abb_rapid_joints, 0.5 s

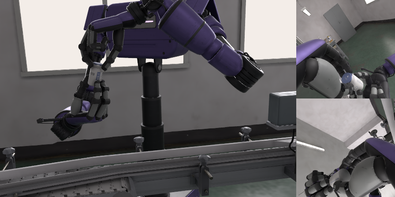R joints 26 -1 -36 69 142 -67 58, 659 158 1182, -16 30 94, 11 95 -29, 37, tips 35 50 218, 42 115 219, 9 111 219, -18 75 98, -39 74 89. L joints 51 44 -27 124 79 -76 5, 648 182 1266, 14 -27 -95, -53 79 -30, 28, tips 23 -55 217, 42 -108 219, 11 -111 219, -17 -70 109, -37 -70 98. Torso joints 585. Camera 1556 1073 1391, -79 -57 -22, -57 82 -3
T_ROB_R: MoveAbsJ [25.9,-1.3,-35.9,68.6,142.4,-66.8,58.4], vmax, fine, tool0;
T_ROB_R: g_MoveTo 37.2;
T_ROB_R: Set_thumb [35.4,49.7,217.6];
T_ROB_R: Set_index [42.1,115.2,219.4];
T_ROB_R: Set_middle [9.3,111.0,219.0];
T_ROB_R: Set_ring [-17.8,75.4,97.7];
T_ROB_R: Set_little [-38.8,73.7,88.7];
T_ROB_L: MoveAbsJ [51.5,44.0,-27.5,124.4,78.6,-76.2,4.7], vmax, fine, tool0;
T_ROB_L: g_MoveTo 27.8;
T_ROB_L: Set_thumb [22.8,-55.3,216.9];
T_ROB_L: Set_index [41.8,-108.0,219.1];
T_ROB_L: Set_middle [11.3,-110.6,219.2];
T_ROB_L: Set_ring [-17.2,-70.3,109.3];
T_ROB_L: Set_little [-37.1,-69.7,98.3];
Set_torso [584.6];

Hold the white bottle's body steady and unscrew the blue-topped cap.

T_ROB_R: MoveAbsJ [25.9,-1.2,-35.9,68.8,142.3,-66.7,58.4], vmax, fine, tool0;
T_ROB_R: g_MoveTo 21.9;
T_ROB_R: Set_thumb [37.1,96.3,200.7];
T_ROB_R: Set_index [38.1,90.3,211.4];
T_ROB_R: Set_middle [9.3,92.0,210.0];
T_ROB_R: Set_ring [-18.3,76.0,97.4];
T_ROB_R: Set_little [-37.9,73.7,88.6];
T_ROB_L: MoveAbsJ [51.7,44.4,-28.0,126.6,74.3,-77.0,12.0], vmax, fine, tool0;
T_ROB_L: g_MoveTo 12.4;
T_ROB_L: Set_thumb [32.4,-98.4,200.9];
T_ROB_L: Set_index [37.9,-88.1,212.4];
T_ROB_L: Set_middle [10.0,-87.3,209.9];
T_ROB_L: Set_ring [-17.9,-71.9,99.5];
T_ROB_L: Set_little [-37.3,-72.0,90.1];
